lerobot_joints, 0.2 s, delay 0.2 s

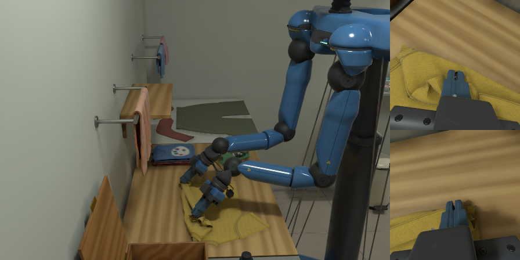R joints -18 3 91 -18 -52 26, 594 -110 37, 71 -3 -70, -4 -100 0, 3. L joints -18 0 97 -28 -62 43, 563 158 43, 65 23 -72, 33 -94 0, 3. Torso joints 707. Base. Camera 663 1422 901, -7 -92 -38, -100 8 -1
{"right_j1.pos": -17.5, "right_j2.pos": 2.7, "right_j3.pos": 91.1, "right_j4.pos": -18.0, "right_j5.pos": -51.8, "right_j6.pos": 25.6, "right_grip.pos": 3, "left_j1.pos": -17.7, "left_j2.pos": -0.5, "left_j3.pos": 96.5, "left_j4.pos": -28.0, "left_j5.pos": -61.6, "left_j6.pos": 42.7, "left_grip.pos": 4, "t1.pos": 706.9, "forward.pos": 0.0, "left.pos": 0.0, "turn_left.pos": 0.0}

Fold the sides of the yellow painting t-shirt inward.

{"right_j1.pos": -17.3, "right_j2.pos": 3.5, "right_j3.pos": 91.9, "right_j4.pos": -17.4, "right_j5.pos": -53.2, "right_j6.pos": 24.7, "right_grip.pos": 1, "left_j1.pos": -15.8, "left_j2.pos": 0.9, "left_j3.pos": 100.6, "left_j4.pos": -23.4, "left_j5.pos": -65.1, "left_j6.pos": 34.9, "left_grip.pos": 1, "t1.pos": 707.0, "forward.pos": 0.1, "left.pos": 0.0, "turn_left.pos": 0.0}
